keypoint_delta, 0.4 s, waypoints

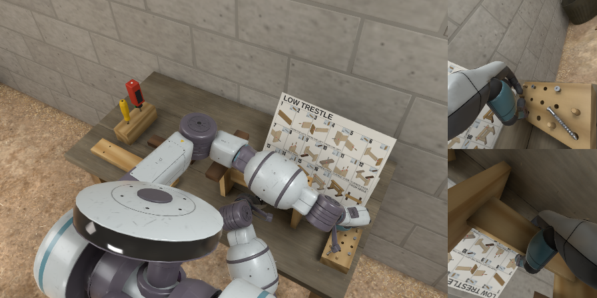R 112 1123 807, 44 -17 88, 7 99 15, 24, tips 22 29 150, 31 81 151, 6 66 151. L 361 1175 630, 1 96 27, -96 8 -25, 3, tips 24 -41 133, 27 -75 135, 8 -54 93. Base. Camera 1222, -3 77 64, 100 4 0

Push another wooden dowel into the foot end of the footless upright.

R500500500501515503500486498t503543486i500486497m500490496 L500500499505499501496500499t500495500i500505500m500500500
